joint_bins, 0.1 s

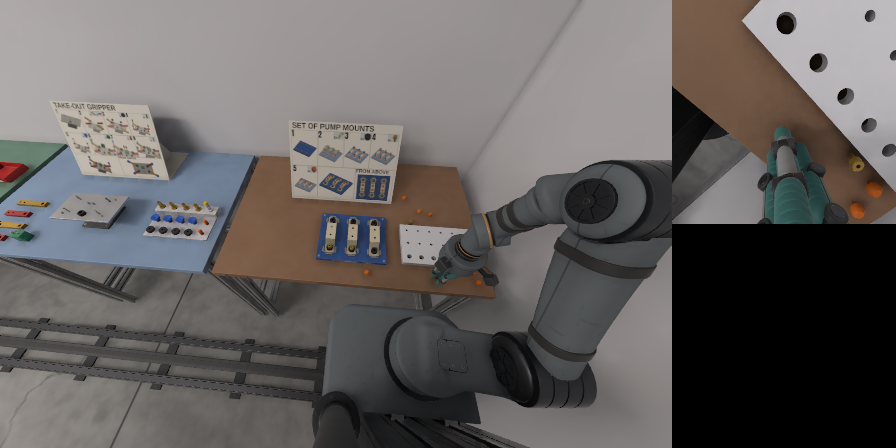R joints 93 -98 25 139 -4 18 -90, 303 -136 878, 0 0 -100, 100 0 0, 12. Torso joints 765. Base. Head 5 56. Camera 11 175 1587, 56 5 -83, 9 -100 0

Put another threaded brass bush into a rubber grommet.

127 129 125 128 127 131 127 0 128 128 128 128 128 128
